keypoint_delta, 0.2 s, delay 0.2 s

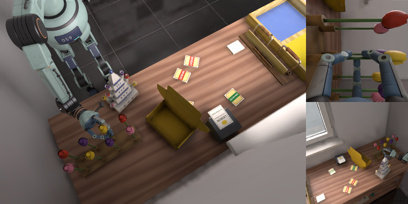R -227 870 182, 81 0 -59, -30 -86 -41, 18, tips 0 -22 146, 19 10 147, -6 3 145. Base. Camera 1007, -3 93 36, 100 3 0

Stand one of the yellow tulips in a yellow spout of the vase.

R500457500498495498501503502t500500500i500500500m506497496
